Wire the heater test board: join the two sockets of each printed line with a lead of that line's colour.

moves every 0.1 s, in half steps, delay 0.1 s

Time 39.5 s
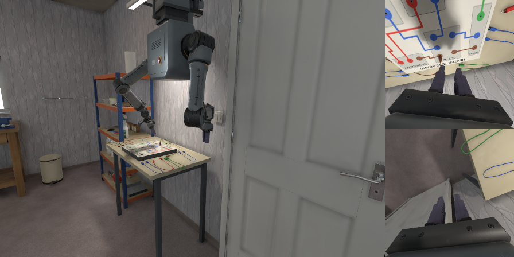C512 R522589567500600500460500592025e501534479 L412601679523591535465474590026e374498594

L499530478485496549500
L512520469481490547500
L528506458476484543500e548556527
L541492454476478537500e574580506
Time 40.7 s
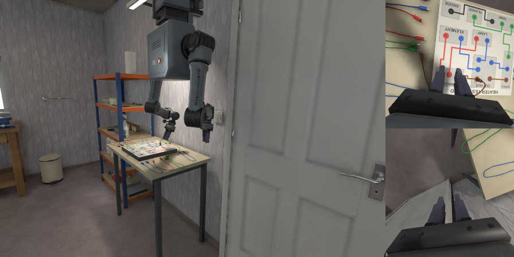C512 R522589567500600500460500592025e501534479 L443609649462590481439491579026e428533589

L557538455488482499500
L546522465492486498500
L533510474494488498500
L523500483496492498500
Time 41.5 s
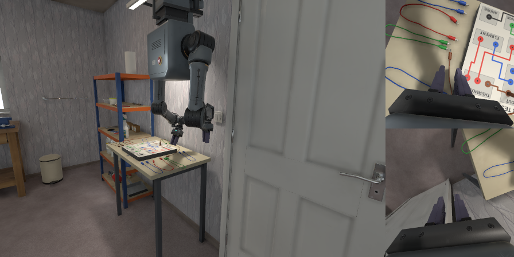C512 R522589567500600500460500592025e501534479 L459616636468588464426500567026e440534588

hold
hold
hold
L479522477496506504504
L457544456492512506500
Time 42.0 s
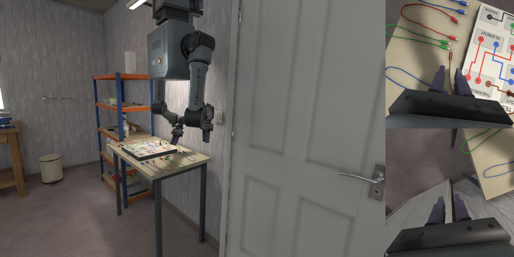C512 R522589567500600500460500592025e501534479 L459616636468588464426500567026e440534588

L455560453489520513500
L466566464485526515500
L479560481489518513500
L490546493494508506500
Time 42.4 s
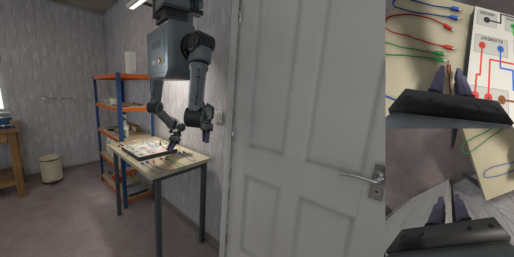C512 R522589567500600500460500592025e501534479 L451628627455581463437500577030e432534596

L496532496
L498522500e502498528
L500512500
hold
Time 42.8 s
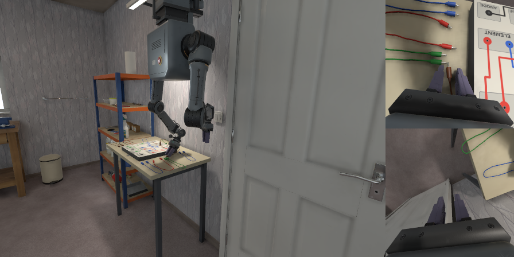C512 R522589567500600500460500592025e501534479 L449636626451578462440500580030e432534605

hold
hold
L500500502500502500471
hold
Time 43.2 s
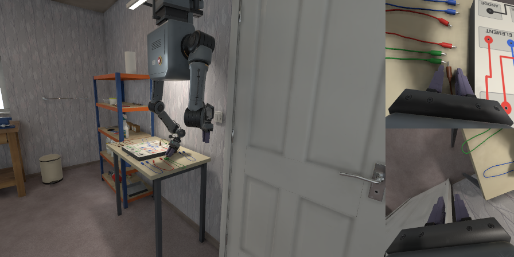C512 R522589567500600500460500592025e501534479 L449637626451579462440500580030e432534605

L500500500
hold
hold
hold
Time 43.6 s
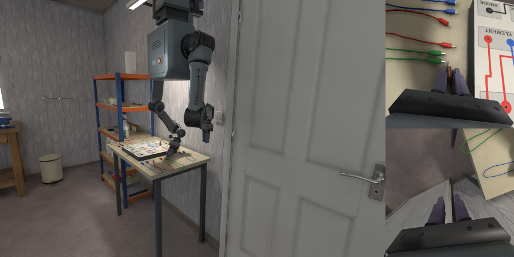C512 R522589567500600500460500592025e501534479 L449637626451579463440500580013e432534606

hold
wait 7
L500496500
L502470500
L502442502502500498500
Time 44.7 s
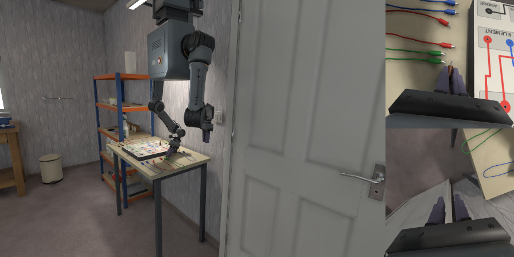C512 R522589567500600500460500592025e501534479 L449636626451579463440500580011e432534605

L500424504511500485500
L496412508520500473500
L491414511526500466500
L489422515530500462500
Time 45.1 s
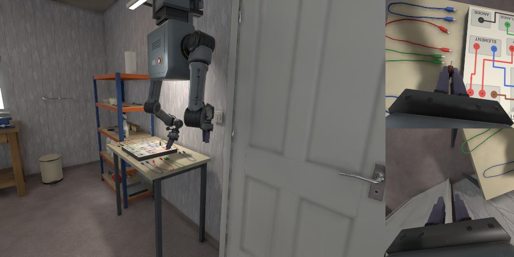C512 R522589567500600500460500592025e501534480 L449618628464589472440500580011e429533586

L487434523532502460500
L488446529530502458500
L488458537530502458500
L488470543530502456500
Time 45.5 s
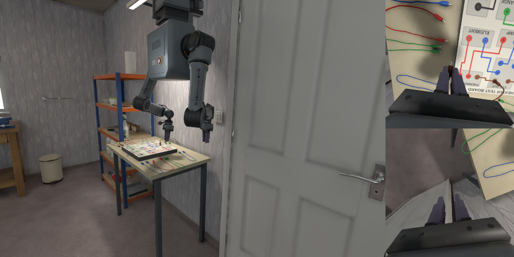C512 R522589567500600500460500592025e501534479 L446604633492600495440500580011e414525570

L485480551529504454500
L485486559531504454500
L484492563534502456500
L479494559532502458500
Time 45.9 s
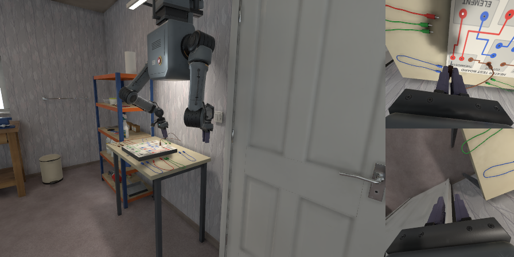C512 R522589567500600500460500592025e501534479 L443601644525595516443501582011e394512568

L479498555532502456500
L479500551532502456500
L481506547530502456500
L483514545528504458500
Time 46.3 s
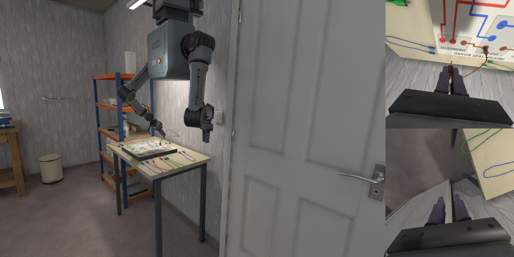C512 R522589567500600500460500592025e501534479 L438600656554576536444500583011e392510566

L486542537518504473500
L492570527507502490500
L499570514
L500556504500500502500
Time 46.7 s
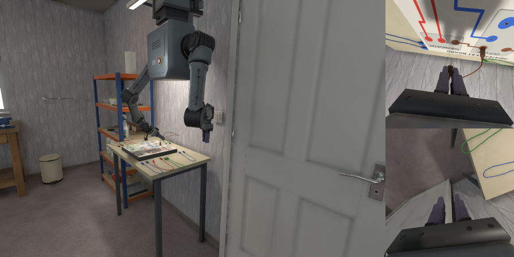C512 R522589567500600500460500592025e501534479 L436612663567561542446500584011e393516579

L498540500
L498526500
L498512500
hold
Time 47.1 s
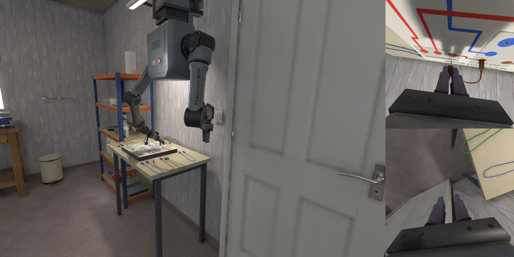C512 R522589567500600500460500592025e501534479 L436619664566562542446500584011e395519585

hold
hold
hold
hold
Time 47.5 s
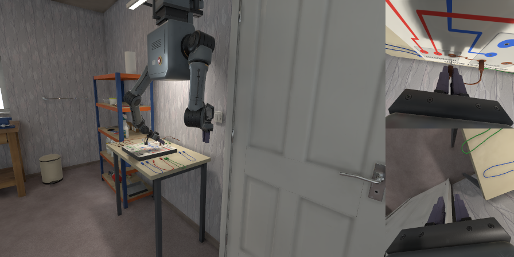C512 R522589567500600500460500592025e501534479 L436620664566562542446500584011e395519585

hold
hold
hold
L502510500
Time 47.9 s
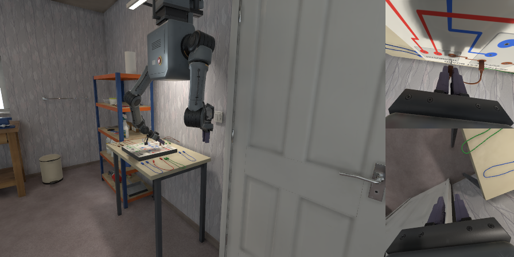C512 R522589567500600500460500592025e501534479 L436620664566562542446500584011e395519585

L502520500
L500518502
L498514500
L500514500
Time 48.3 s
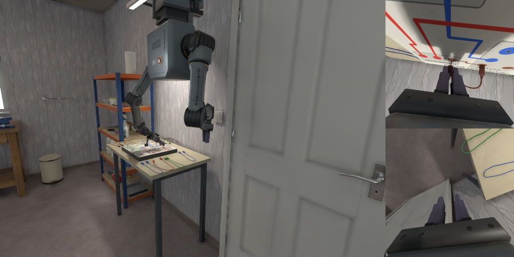C512 R522589567500600500460500592025e501534479 L436623664566562542446500584011e396520588

L500512500
L500508500
hold
L500506500
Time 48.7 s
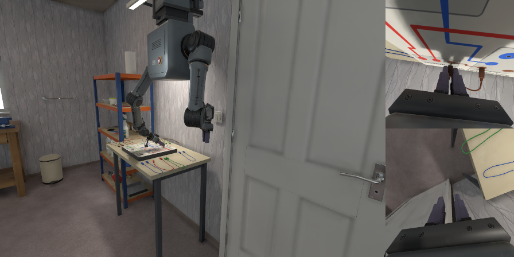C512 R522589567500600500460500592025e501534479 L436624664567561542447500584011e397521590

hold
hold
L500510498498500502500
L500516496496500504500
L500520494
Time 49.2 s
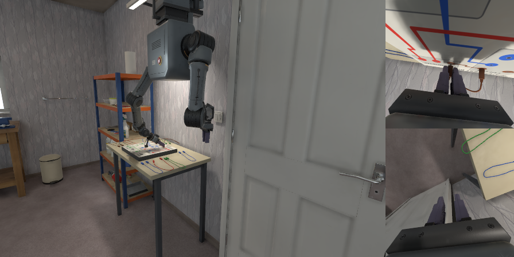C512 R522589567500600500460500592025e501534479 L436625664567562542447500584011e397521590

L500524494
hold
hold
hold
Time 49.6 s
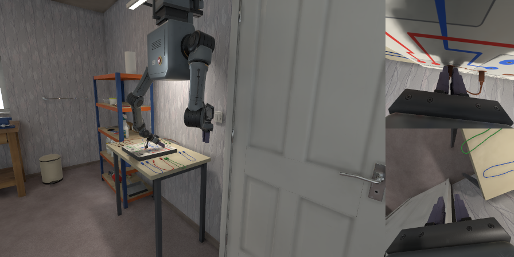C512 R522589567500600500460500592025e501534479 L436627664567561542447500585011e398521592

L500506496
L502500500
L502498500498500504500
hold
hold
